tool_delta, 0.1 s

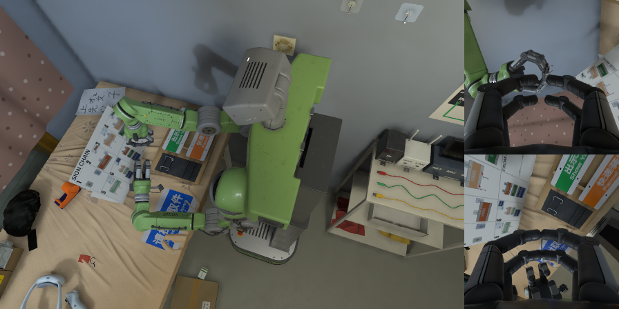R -477 1086 586, -14 99 -1, 98 14 14, 0, tips 18 -7 130, 18 6 130, -18 7 130, -18 -7 130. L -466 1082 497, -8 -18 98, -49 87 12, 11, tips 18 13 130, 18 -13 131, -18 -13 131, -18 13 131. Base. Camera 1416, -6 90 43, 100 7 0

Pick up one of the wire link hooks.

R500500500t500501500i500498499m500498499r500502499 L500500500501498519499t500500500i500500500m500500500r500500500 B500500500
